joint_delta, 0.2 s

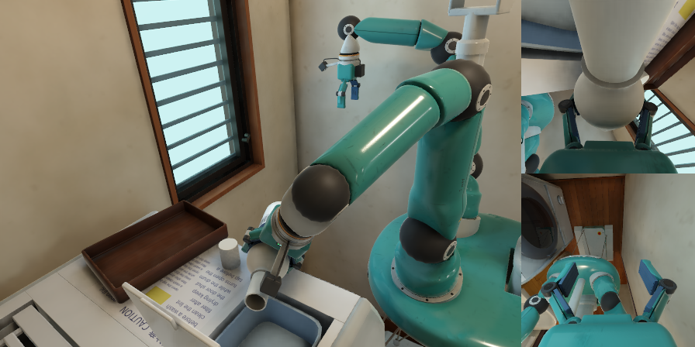R joints -21 10 78 -19 99 19, 415 -197 141, 0 0 -100, 0 -100 0, 96. L joints 71 -15 108 32 71 23, 269 482 54, 57 -18 -80, 80 33 49, 69. Torso joints 520. Camera -40 851 457, 57 -69 -44, -80 -60 -10

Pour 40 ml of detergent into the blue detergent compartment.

L494494502491491505490
